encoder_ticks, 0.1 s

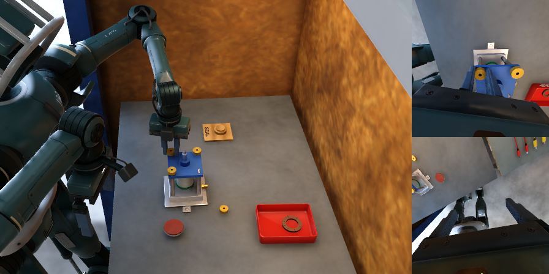R joints 132 53 -96 125 -53 98 -106, 299 -185 367, 0 0 -100, 0 -100 0, 110. L joints 104 64 -114 130 -93 78 -24, 341 245 138, 0 1 -100, 100 2 0, 23. Torso joints 449. Base. Camera 610 -768 1105, -12 74 -66, 98 17 2
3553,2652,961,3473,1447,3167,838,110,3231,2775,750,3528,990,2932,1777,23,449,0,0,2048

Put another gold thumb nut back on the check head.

3554,2654,962,3472,1448,3169,837,110,3239,2767,743,3526,1001,2926,1455,0,447,0,0,2048
